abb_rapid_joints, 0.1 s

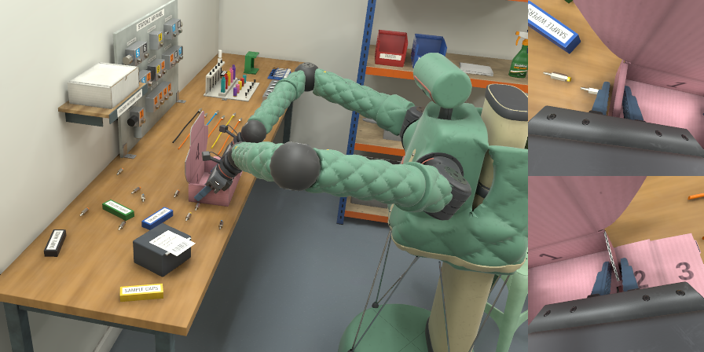R joints 97 40 -100 117 -128 77 -94, 800 -97 22, 64 -2 -77, -3 -100 0, 18. L joints 116 37 -123 117 57 -59 91, 811 114 31, 64 -1 -77, -2 -100 0, 23. Torso joints 458. Base. Camera 460 1754 990, 8 -88 -46, -99 -12 6
T_ROB_R: MoveAbsJ [97.0,40.3,-100.4,117.1,-128.2,76.5,-94.2], vmax, fine, tool0;
T_ROB_R: g_MoveTo 18.5;
T_ROB_L: MoveAbsJ [116.4,36.7,-123.3,116.6,57.5,-59.3,91.2], vmax, fine, tool0;
T_ROB_L: g_MoveTo 23.1;
Set_torso [457.9];
Set_base [0.0,0.0,0.0];

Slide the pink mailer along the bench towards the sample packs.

T_ROB_R: MoveAbsJ [99.0,41.2,-98.5,117.7,-122.9,77.5,-96.2], vmax, fine, tool0;
T_ROB_L: MoveAbsJ [119.2,37.0,-122.0,115.9,65.0,-59.8,86.3], vmax, fine, tool0;
T_ROB_L: g_MoveTo 24.6;
